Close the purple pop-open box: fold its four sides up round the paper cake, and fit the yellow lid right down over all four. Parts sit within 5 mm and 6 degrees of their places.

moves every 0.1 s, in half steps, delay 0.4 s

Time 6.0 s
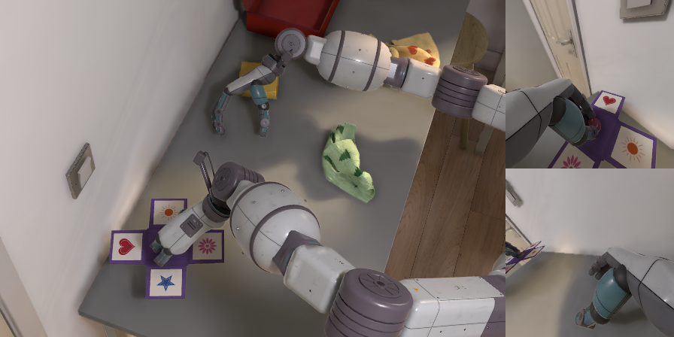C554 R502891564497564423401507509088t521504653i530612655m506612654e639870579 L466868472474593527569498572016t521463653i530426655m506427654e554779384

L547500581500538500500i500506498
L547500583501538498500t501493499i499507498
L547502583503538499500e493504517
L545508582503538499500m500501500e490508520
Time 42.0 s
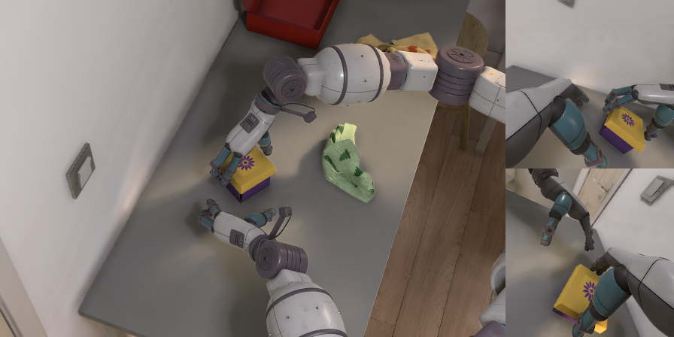C554 R504881530495600502422497438119t521486652i530627655m506630655e631849576 L503878495512561578599496488119t521514652i530370654m506370655e563837341

R562444540481500514500 L503462477486502503500
R570460547477498519500 L502464479486500503500
R570474547477498519500e588550571 L501466481488500504500
R564484540478500517500 L501472481490500503500
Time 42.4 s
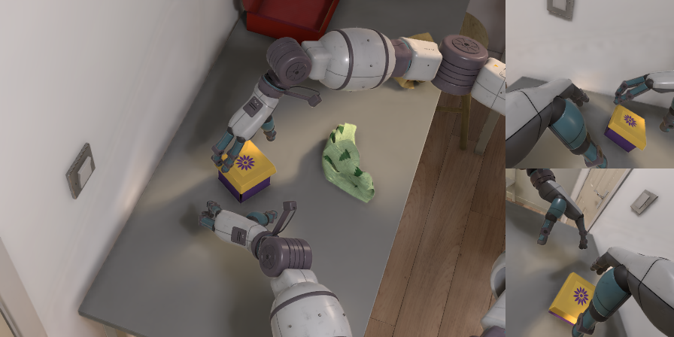C554 R508865532493600501422495438119t522486652i530630654m506630655e635843581 L503871489510568572599498487119t521514652i530370654m506370655e565841338

R545490527485500511500 L501480486493502502500
R526496515489498506500 L501488492
L499496497497500501500
R501502503498500499500
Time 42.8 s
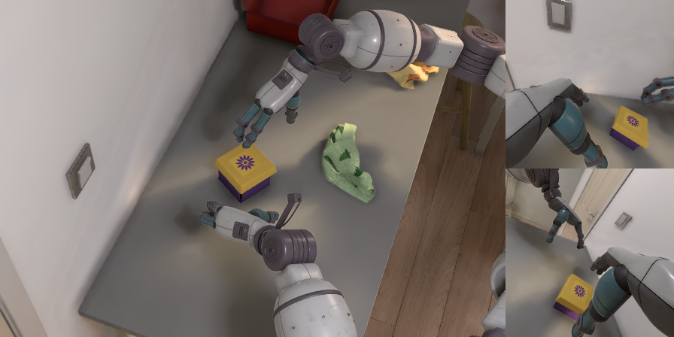C554 R521857540480597487424476439119t522486652i530630654m506630655e652852596 L504864485509575566599500487119t521514652i530370654m506370655e566842337

hold
hold
L500498500
hold
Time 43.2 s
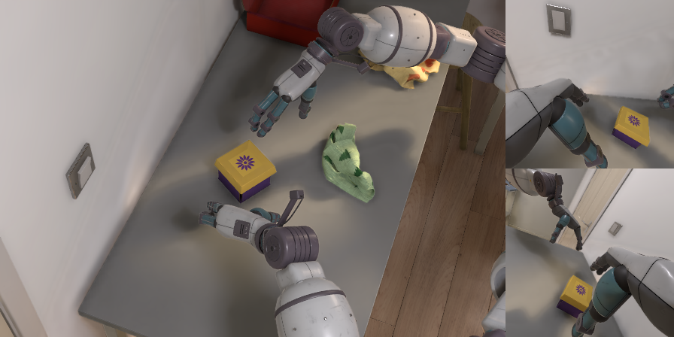C554 R526856543476595480426469441119t522486652i530630654m506630655e656856598 L504862483508577564599500487119t521514652i530370654m506370655e566842337

hold
hold
hold
hold
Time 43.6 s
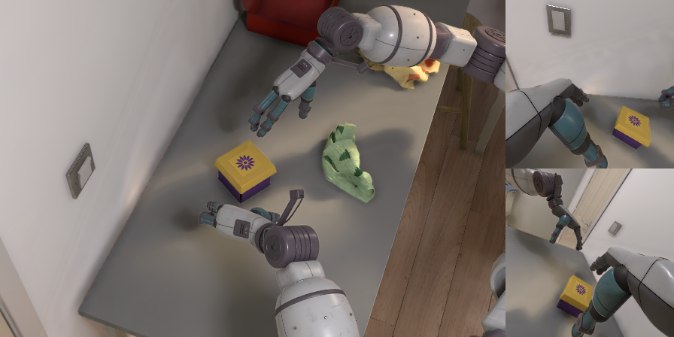C554 R526856543476595481426469441119t522486652i530630654m506630655e656855598 L504862483508577564599500487119t521514652i530370654m506370655e566842337

hold
hold
hold
hold
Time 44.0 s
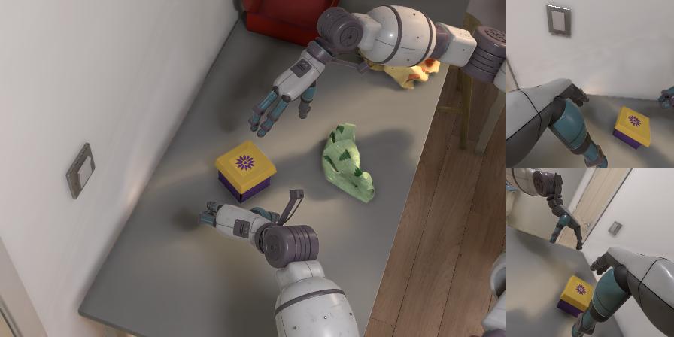C554 R526856543476595481426469441119t522486652i530630654m506630655e656855598 L504862483508577564599500487119t521514652i530370654m506370655e566842337

hold
hold
hold
hold
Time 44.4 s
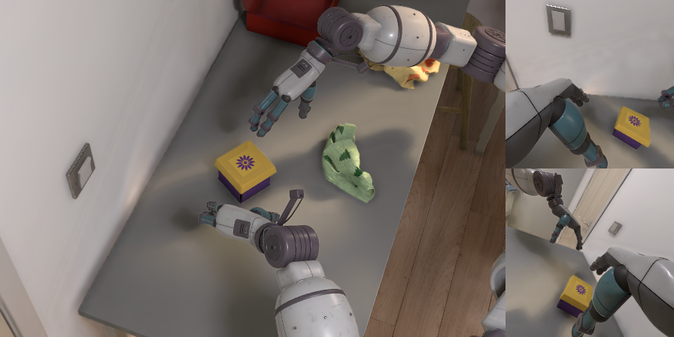C554 R526856543476595481426469441119t522486652i530630654m506630655e656855598 L504862483508577564599500487119t521514652i530370654m506370655e566842337

done
